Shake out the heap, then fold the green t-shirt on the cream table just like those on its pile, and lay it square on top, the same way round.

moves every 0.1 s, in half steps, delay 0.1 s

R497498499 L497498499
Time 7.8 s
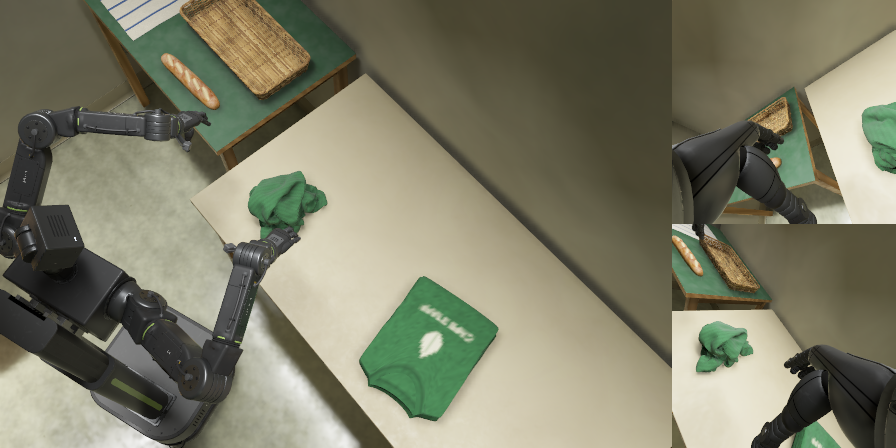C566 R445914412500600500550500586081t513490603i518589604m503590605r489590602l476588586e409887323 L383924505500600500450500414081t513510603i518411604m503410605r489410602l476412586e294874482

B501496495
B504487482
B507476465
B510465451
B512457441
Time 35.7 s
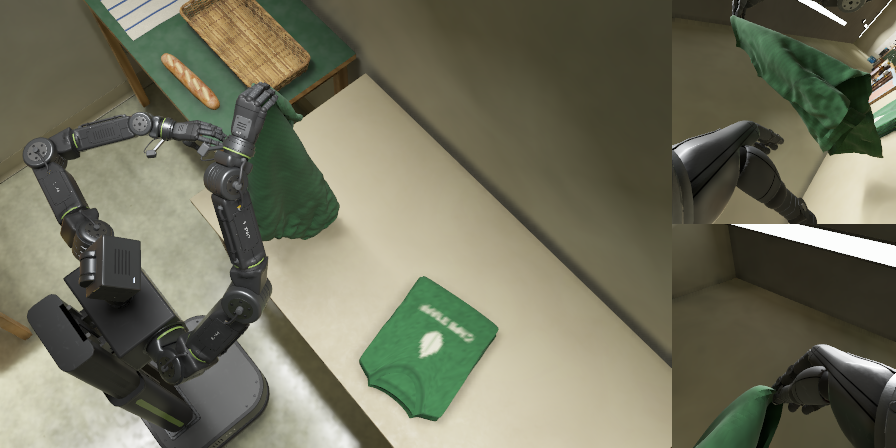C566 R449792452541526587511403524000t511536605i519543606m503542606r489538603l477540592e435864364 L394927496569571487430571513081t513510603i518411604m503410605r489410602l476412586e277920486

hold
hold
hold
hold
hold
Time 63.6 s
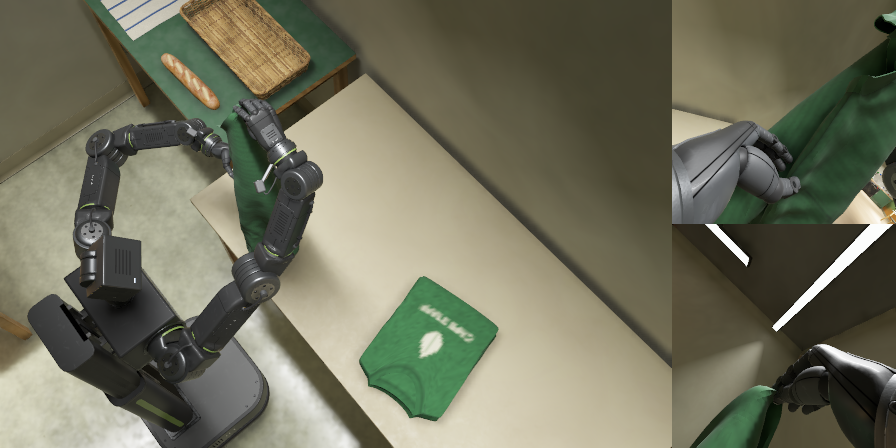C566 R436807450441527576484404521000t511537605i519543606m503543607r489538603l477540592e437876379 L420904461531508405405500469014t513475604i518447605m503449605r490449602l477446592e316931498

Lt500496500i500504500m500505500r500505500l500505500
Lt500496500i500505500m500505500r500505500l500505500
Lt500496500i500505500m500505500r500505500l500505500
Lt500496500i500505500m500506500r500505500l500505500
Lt500496500i500505500m500506500r500506500l500505500
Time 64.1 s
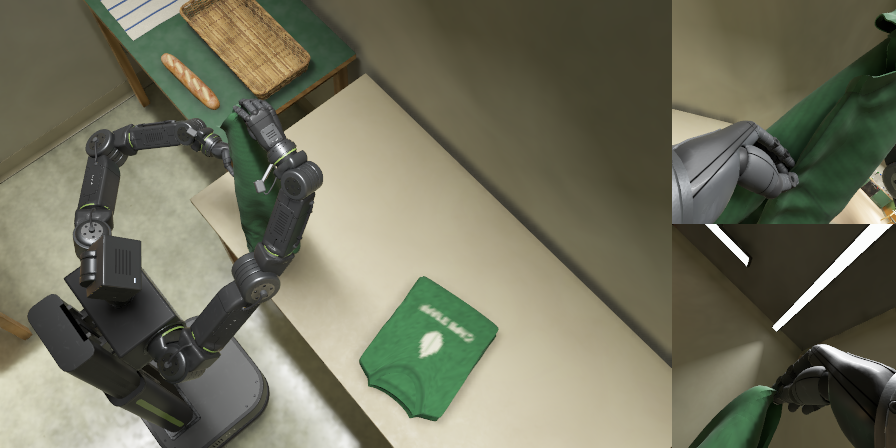C566 R436807450441527576484404521000t511537605i519543606m503543607r489538603l477540592e437876379 L420904461531508405405500469002t513470604i518454605m503457606r490456602l477454592e316931498

Lt500496500i500505499l500505500
Lt500495500i500506498
Lt500493500
Lt500494499i500502499
Lt502479491i499510496m501507496
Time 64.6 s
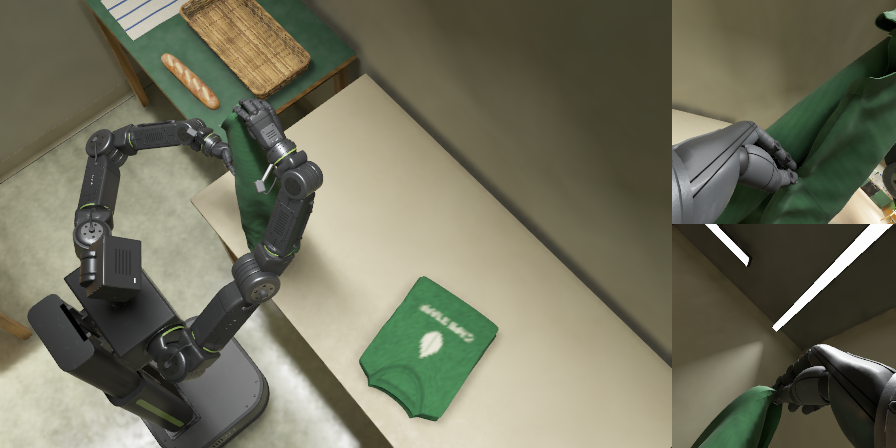C566 R436807450441527576484404521000t511537605i519543606m503543607r489538603l477540592e437876379 L420904461531508405405500469000t512469606i518458605m503460607r490461602l477460592e316931498

Lt505464479i497519490m502512492
Lt507456468i496526485m502515490
Li495524486m502514491
Lt508460471i496524486
hold
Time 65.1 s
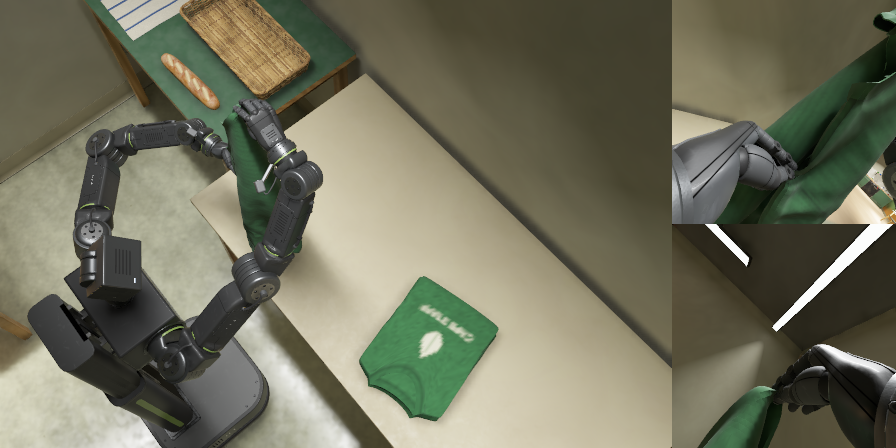C566 R436807450441527576484404521000t511537605i519543606m503543607r489538603l477540592e437876379 L420904461530508405405500469000t511462603i518460605m503461606r490461602l477460592e316931498

Lt509464472
Lt509466473
hold
hold
hold
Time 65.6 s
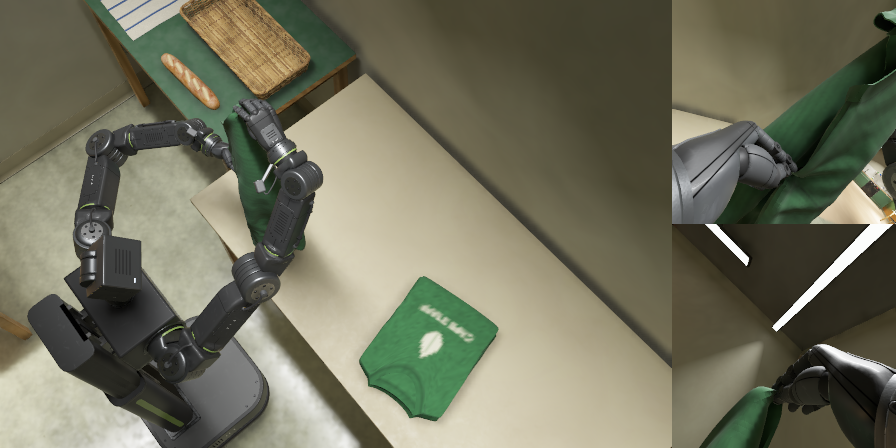C566 R436807450441527576484404521000t511537605i519543606m503543607r489538603l477540592e437876379 L420904461531508405405500469000t511459602i518461604m503458607r490461602l477460592e316931498

hold
hold
hold
hold
hold
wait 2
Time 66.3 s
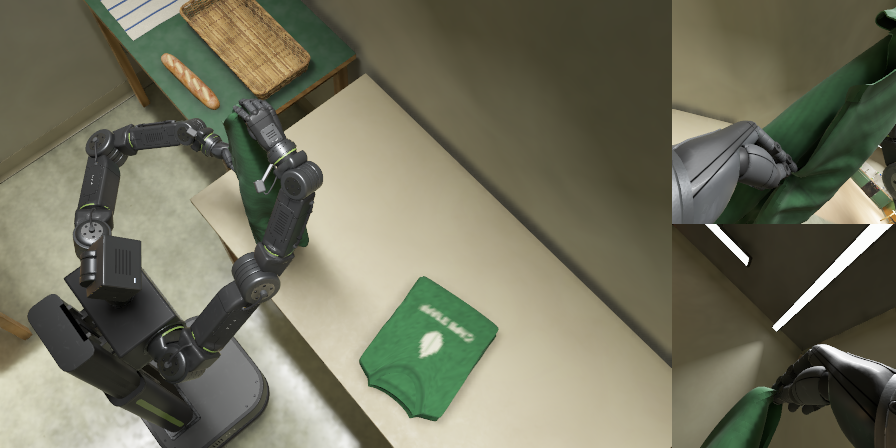C566 R436807450441527576484404521000t511537605i519543606m503543607r489538603l477540592e437876379 L420904461531508405405500469000t511459602i518461604m503458607r490461602l477460592e316931498

hold
hold
hold
hold
hold
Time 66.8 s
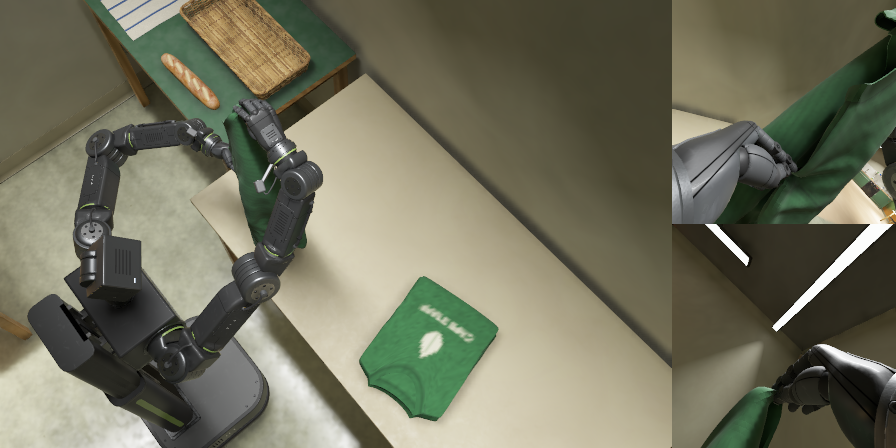C566 R436807450441527576484404521000t511537605i519543606m503543607r489538603l477540592e437876379 L420904461531508405405500469000t511459602i518461604m503458607r490461602l477460592e316931498

hold
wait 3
R499500494 L498496497503500501500
R501500490500506500500 L497490499509496500500
R505502488498512501500 L497480504517492497500
R507504484498518501500 L496474505520488495500
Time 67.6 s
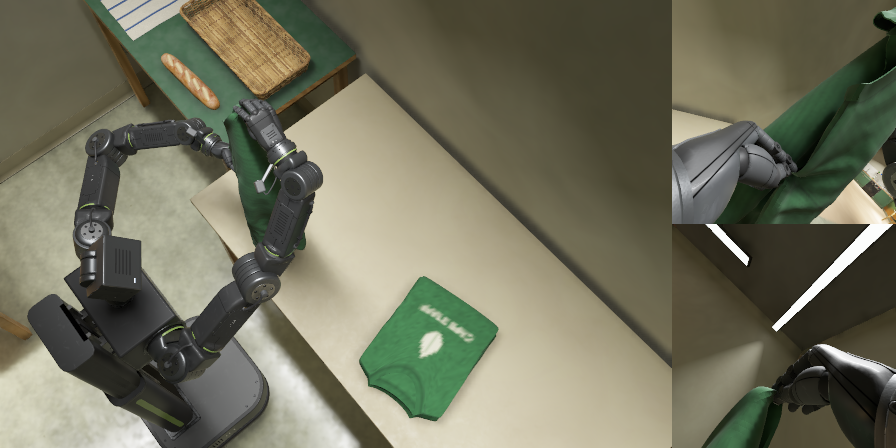C566 R436807449442527577484404522000t511537605i519543606m503543607r489538603l477540592e439878379 L420903461532511406405501468000t511459602i518461604m503458607r490461602l477460592e315929498

R511506482497518499500e535524476 L496470505523488496500
R511506482497518499500e531518473 L495466507523488496500
R511506482496518500500 L496464509525488495500
R514506483496518500500 L496462509525486495500
R515506482496518500500 L494460510523486496500
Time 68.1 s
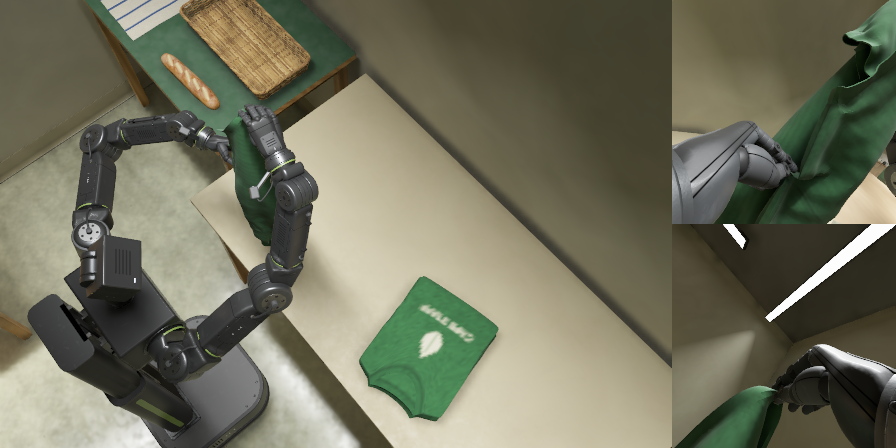C566 R439808447454529584488404526000t511537605i519543606m503543607r489538603l477540592e446882373 L420897464541525412409511461000t511458602i518461604m503458607r490461602l477460592e313922499

R515506482496518500500 L494458510523486496500
R516508480497518499500 L495458512523488496500
R516508480497518499500 L495456512525488495500
R519508480497518499500 L495454512525488495500
R519508480496518500500 L493452513525486495500
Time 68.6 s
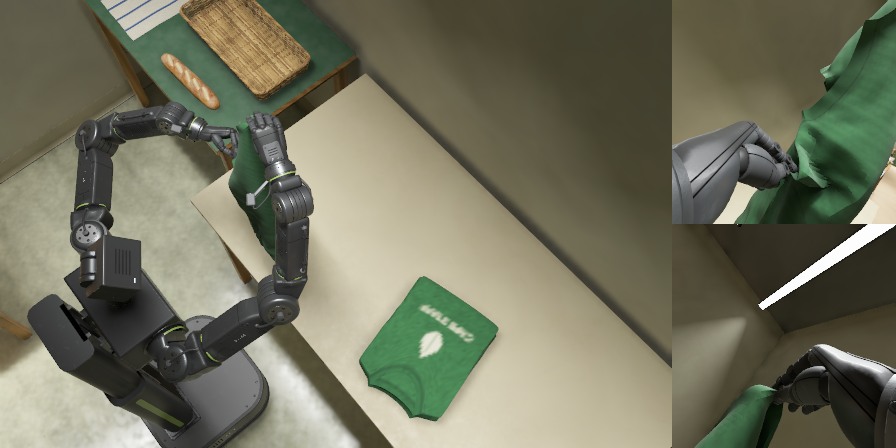C566 R444810444466531589492405530000t511537605i519543606m503543607r489538603l477540592e450885367 L419888468550538422413521455000t511458602i518461604m503458607r490461602l477460592e313915498

R519508480496518500500 L493452513522486494500
R518508479496518500500 L493452513522486494500
R518508479496520500500 L493450513523488496500
R520508478496520500500 L494448515525488495500e509462495
R521508479496518500500 L494448515525486495500
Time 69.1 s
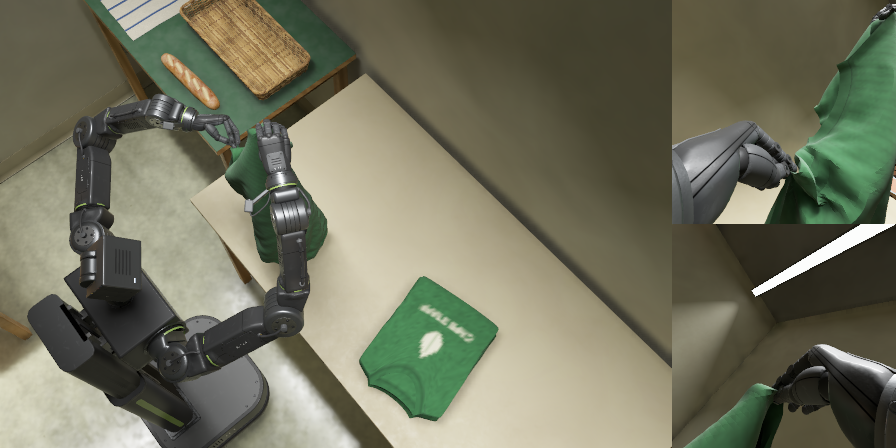C566 R448812440479534592497406535000t511537605i519543606m503543607r489538603l477540592e453886360 L419878472559549435419532451000t511458602i518461604m503458607r490461602l477460592e314909498

R521508477496518500500 L494448515523486496500
R521508479495518498500 L494448515523486496500
R521508479496518497500 L494448515523486496500
R521508479497518499500 L493448516524486494500
R520510478497520499500 L493446516524486494500
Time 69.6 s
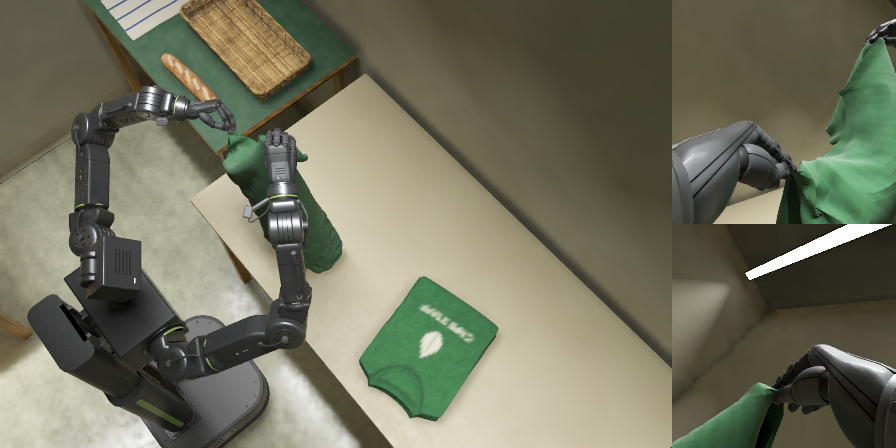C566 R454815436493538592501407538000t511537605i519543606m503543607r489538603l477540592e455886353 L418867476566557451425544450000t511458602i518461604m503458608r490461602l477460592e316902497

R521508477496520500500 L493446516525488495500
R521508479496520500500 L494448515523488496500
R521508479496518500500 L495448516523486496500
R522510481496518500500 L494448515522486494500
R521510479496518500500 L494448515524486494500
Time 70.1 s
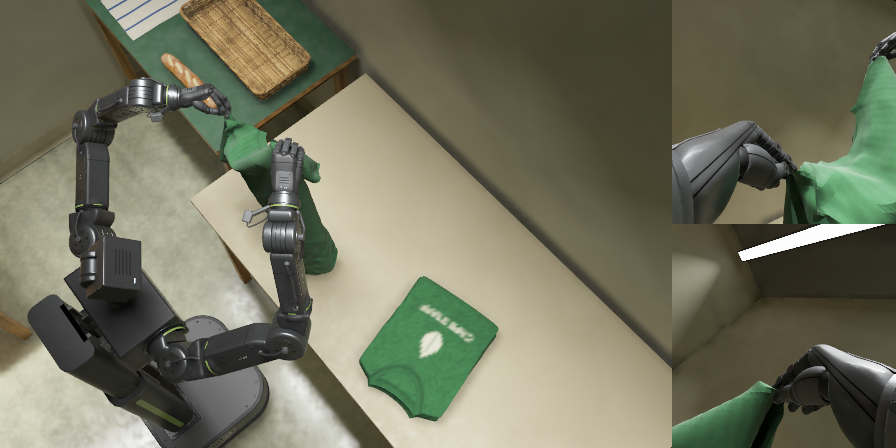C566 R460817432506540591507409540000t511537605i519543606m503543607r489538603l477540592e456886347 L417856481572562469432555452000t511458602i518461604m503458608r490461602l477460592e319895495

R519508480496518500500e500496472 L494450515525486495500
R519508480495520498500 L494450515525486495500t509467474
R519508480496520497500 L493452513523486496500
R519508480496518500500 L493454513522488494500
R518508483496518500500 L493454513522488494500
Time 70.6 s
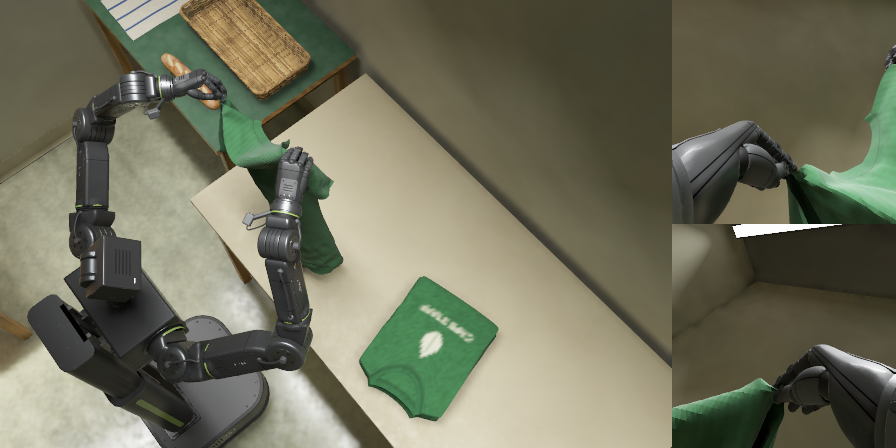C566 R465820428519543588513410541000t511538605i519544606m503543607r489538603l477540592e456886342 L416845485576563487438565456000t511458602i518461604m502457608r490461602l477460592e321889493

R518506483496518500500 L494456515524486494500
R516506484497520499500 L495456512525486495500e504474486
R514506483497520499500 L495458512523486496500
R515508485496520500500 L494460510522488494500t510469476m503520488
R515506485496518500500 L494462510522488494500
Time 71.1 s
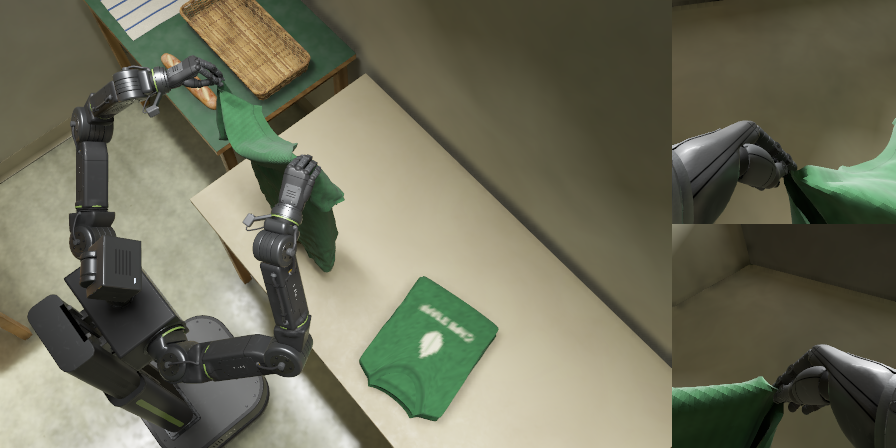C566 R470822425532546583519411542000t511538605i519544606m503543607r489538603l477540592e456885338 L416835489579561506445575463000t509456601i518460605m502455609r490461602l477460592e322884490

R512506489495518498500 L496464509524486494500
R512506489495518498500 L496466509525486495500
R509504488496518500500i495471483 L495468507525486495500
R509504488496520500500 L494470506522488494500t508476481
R508504489496520500500 L496472505522488494500i498517489
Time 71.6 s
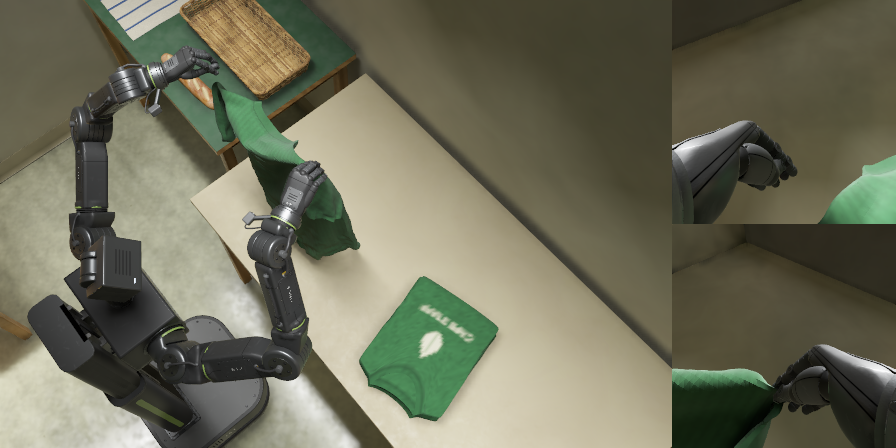C566 R473823422543549576525413542000t512538605i519544606m503543606r489538603l477540592e455884337 L415828492579556525451582472000t511449597i517466602m503460606r490461602l477460592e323881488

R506502490497518499500 L496478505522488494500
R503500494497512499500 L497486504t504492496i499506497m501506495r500496500l500497500
L497492499508496498500l500496500
Lt505491495i499508496
Lr500499500
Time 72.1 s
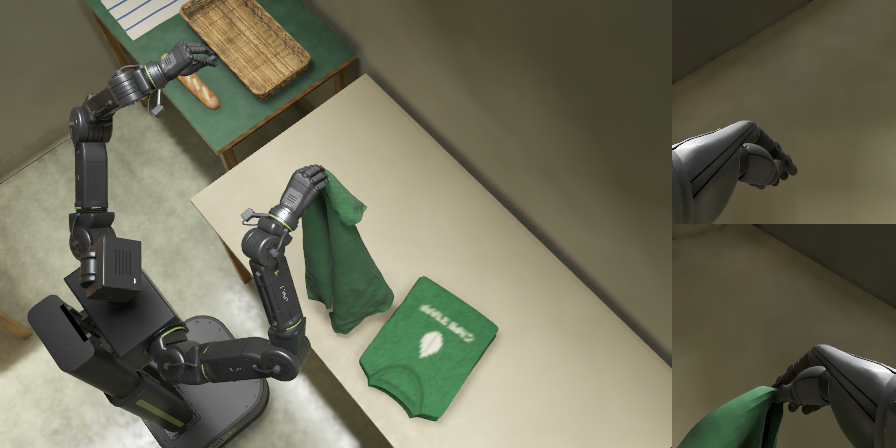C566 R475824421550550571529413541000t512538605i519544606m503543606r489538603l477540592e454883337 L415824494579550536455587479000t511449598i518463603m502459605r490458602l477457592e324880488

Lt503496499i499506496m502505497
Lt502501502i501504496m502504497
Lt501506505i501500498m501502498
L496500500t500513506i501496500m500501499
R495498498 Li500496500
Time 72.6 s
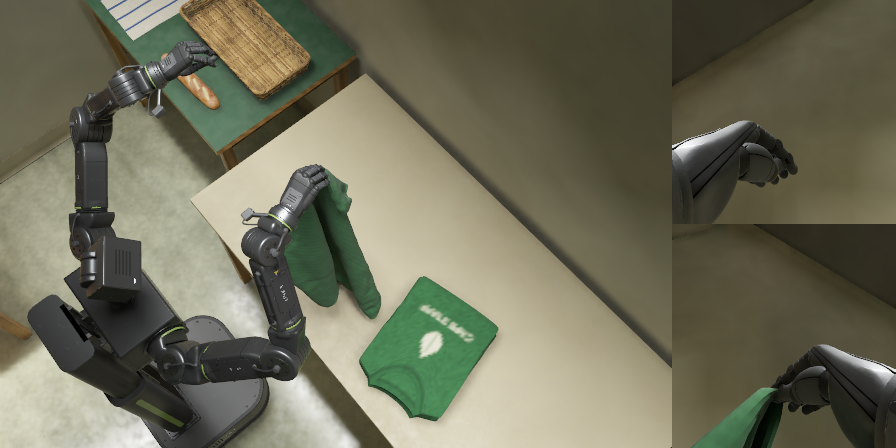C566 R475824421550550571529414541000t512538605i519544606m503543606r489538603l477540592e454883337 L415824493579550536455587479000t512449600i519463602m503458605r490458602l477456592e324880488

L496500500t498515505i501496501m501500500
Lt499511504i501498500m500501499
Lt498510504m500501499
Lt498512504i502498501m500500499
Lt498512504
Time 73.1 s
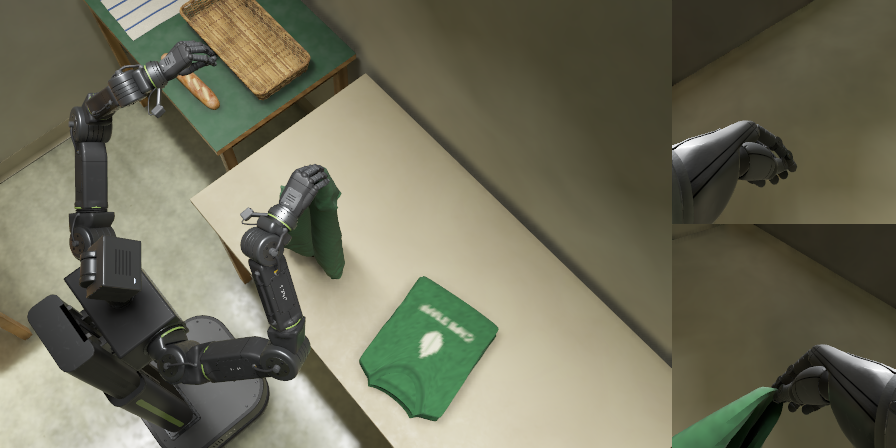C566 R475824421550550571529414541000t512538605i519544606m503543606r489538603l477540592e454883337 L415824494579550536455587479000t512451601i519461601m503458605r490458602l477456592e323880488

Lt497512504
Li501498501
Lt497511503
hold
Lt496511503i501498501
